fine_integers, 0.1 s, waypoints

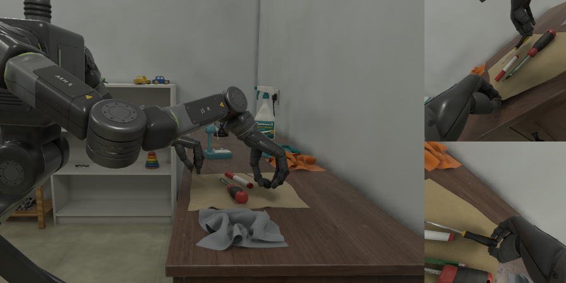R 608 -134 850, 0 0 -100, 100 2 0, 16, tips 15 32 124, 21 64 126, 3 63 125, -12 57 121, -27 59 109. L 426 80 822, 31 0 -95, -95 1 -31, 0, tips 15 -42 125, 22 -55 127, 3 -48 126, -13 -47 122, -27 -49 110. Base. Camera 429 -964 1108, 5 98 -18, 100 -4 1
60844,-13421,84987,21980,22371,-4,1630,1467,3234,12434,2068,6409,12560,327,6319,12539,-1238,5730,12124,-2715,5908,10902,42607,8049,82231,-20408,20597,-3231,0,1547,-4175,12525,2151,-5457,12656,299,-4780,12562,-1283,-4713,12207,-2716,-4898,10959,0,0,0

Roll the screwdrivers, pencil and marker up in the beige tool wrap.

61175,-14187,83977,22067,22297,-20,209,1562,5146,11741,1998,5181,12153,447,5727,12336,-1239,5723,12126,-2708,5903,10903,42575,8034,82257,-20502,20670,-3191,0,1675,-6426,11594,1973,-3969,12031,441,-4098,12192,-1282,-4794,12205,-2750,-4938,10957,16,34,1
